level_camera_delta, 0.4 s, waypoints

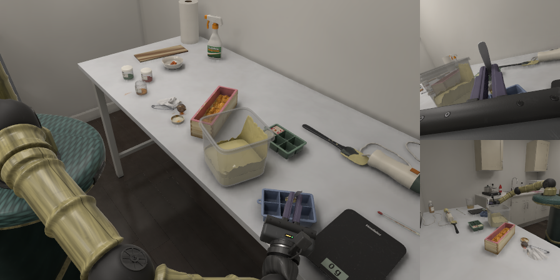R 207 574 486, 34 -22 92, 94 10 -32, 8. Camera 709, 0 63 78, 100 0 0

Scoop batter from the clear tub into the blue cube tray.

R500500498504500500497
